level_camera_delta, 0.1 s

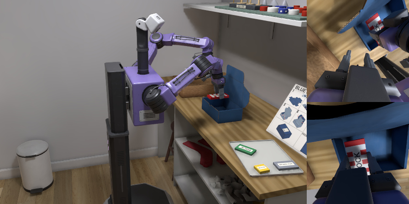R 415 663 1798, 18 98 5, 26 0 -97, 54. L 368 568 1916, 13 98 -15, -50 -6 -86, 42. Base. Camera 778, 0 37 93, 100 1 0

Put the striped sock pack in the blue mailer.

R501506500500500500497 L500500500 B500500500
